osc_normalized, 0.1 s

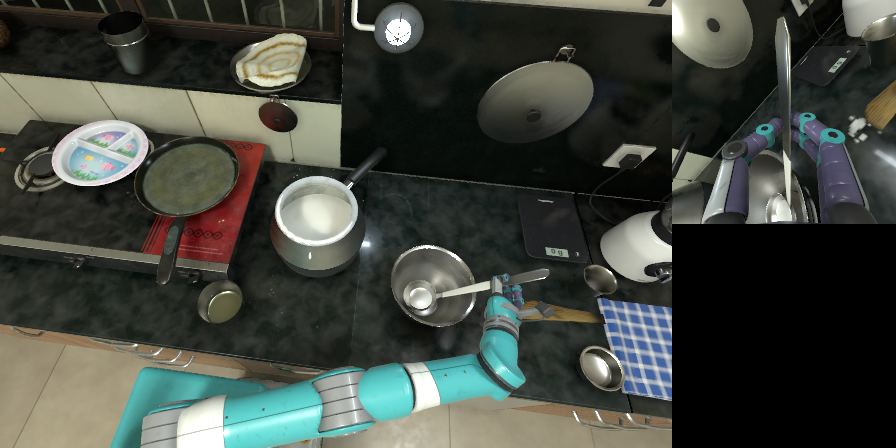R 428 -593 193, 89 -33 -32, -46 -70 -55, 1, tips 0 -8 122, 10 7 123, -10 8 123. Camera 109 -258 895, 51 6 -86, 13 -99 1

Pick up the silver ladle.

[0.002, 0.004, 0.021, 0.010, -0.001, -0.007, 1.00, 0.000, 0.035, -0.029, 0.000, -0.029, -0.020, 0.000, -0.028, -0.020]
